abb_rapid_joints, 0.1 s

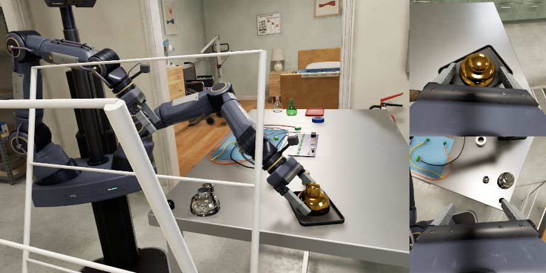R joints -69 37 -18 84 16 51 145, 338 238 225, 9 50 -86, 99 -17 0, 110. L joints -116 -58 -117 73 63 -47 66, 619 608 26, 57 50 -66, 66 -75 0, 101. Torso joints 477. Camera 1280 199 466, -93 19 -30, 23 97 -9
T_ROB_R: MoveAbsJ [-68.8,36.6,-18.2,83.7,15.6,50.9,145.1], vmax, fine, tool0;
T_ROB_R: g_MoveTo 109.9;
T_ROB_L: MoveAbsJ [-116.3,-58.3,-117.5,73.3,63.4,-46.6,65.9], vmax, fine, tool0;
T_ROB_L: g_MoveTo 100.8;
Set_torso [477.4];

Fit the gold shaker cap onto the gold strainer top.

T_ROB_R: MoveAbsJ [-68.8,36.5,-18.2,83.8,15.6,50.9,145.1], vmax, fine, tool0;
T_ROB_L: MoveAbsJ [-116.1,-56.5,-116.1,73.6,65.8,-47.8,64.1], vmax, fine, tool0;
